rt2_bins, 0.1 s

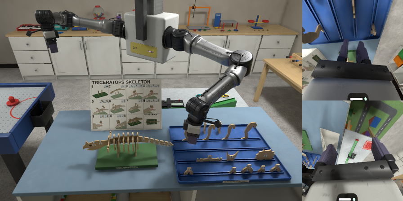R 463 -388 420, 0 0 -100, -40 -91 0, 94. L 428 524 153, 0 0 -100, 94 33 0, 24. Base. Camera 1126 765 813, -70 -47 -53, -56 83 0

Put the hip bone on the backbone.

0 128 128 128 128 128 128 0 120 141 124 128 128 141 190 128 128 128
